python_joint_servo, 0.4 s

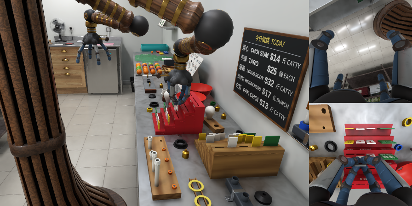R joints 48 68 -114 111 61 -76 50, 552 -154 160, 0 2 -100, 93 36 0, 5, tips 0 -13 178, 12 -1 178, -1 12 178, -13 0 178. L joints -23 63 109 139 -58 -98 -28, 299 503 278, 0 0 -100, 0 -100 0, 195, tips 0 110 179, 110 0 179, 0 -110 179, -110 0 179. Torso joints 620. Base. Camera -86 -1006 602, 46 79 -39, 87 -50 2
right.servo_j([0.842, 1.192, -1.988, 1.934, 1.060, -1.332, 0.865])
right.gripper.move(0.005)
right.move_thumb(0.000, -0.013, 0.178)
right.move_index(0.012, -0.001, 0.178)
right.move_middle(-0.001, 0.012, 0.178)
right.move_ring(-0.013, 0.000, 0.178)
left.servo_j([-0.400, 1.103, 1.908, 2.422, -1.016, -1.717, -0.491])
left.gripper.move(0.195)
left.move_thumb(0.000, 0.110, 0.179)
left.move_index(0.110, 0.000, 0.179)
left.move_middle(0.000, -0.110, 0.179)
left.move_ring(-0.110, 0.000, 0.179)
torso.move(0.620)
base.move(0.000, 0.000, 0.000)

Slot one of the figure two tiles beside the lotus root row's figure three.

right.servo_j([0.841, 1.163, -2.012, 1.899, 1.029, -1.308, 0.854])
right.gripper.move(0.000)
right.move_thumb(0.000, -0.003, 0.172)
right.move_index(-0.003, 0.005, 0.169)
right.move_middle(0.002, -0.006, 0.168)
right.move_ring(0.001, -0.005, 0.169)
